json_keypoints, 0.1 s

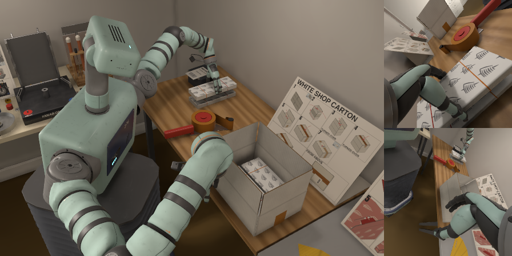R 422 -117 293, 0 -21 -98, 0 98 -21, 53, tips 13 6 104, 18 72 105, 4 72 105. L 248 702 70, -1 2 -100, -70 72 2, 81, tips 12 11 103, 18 -87 105, 3 -83 106. Base. Camera 541 -703 997, -21 74 -64, 96 27 0
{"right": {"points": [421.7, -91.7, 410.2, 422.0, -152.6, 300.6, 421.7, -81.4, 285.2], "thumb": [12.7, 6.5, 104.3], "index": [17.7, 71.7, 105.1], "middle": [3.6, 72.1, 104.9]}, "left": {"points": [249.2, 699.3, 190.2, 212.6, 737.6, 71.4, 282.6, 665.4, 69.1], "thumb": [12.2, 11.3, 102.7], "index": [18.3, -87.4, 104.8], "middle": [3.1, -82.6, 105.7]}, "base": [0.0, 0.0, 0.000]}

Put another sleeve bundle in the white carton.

{"right": {"points": [421.4, -92.7, 410.1, 421.7, -153.4, 300.4, 421.4, -82.4, 285.2], "thumb": [12.8, 7.1, 104.5], "index": [17.9, 72.2, 105.1], "middle": [3.1, 72.3, 105.0]}, "left": {"points": [262.8, 670.0, 226.4, 233.0, 707.2, 107.8, 289.3, 639.3, 105.1], "thumb": [13.6, -21.3, 105.9], "index": [17.3, -71.4, 106.8], "middle": [3.1, -74.1, 105.9]}, "base": [-0.1, 0.1, 0.000]}
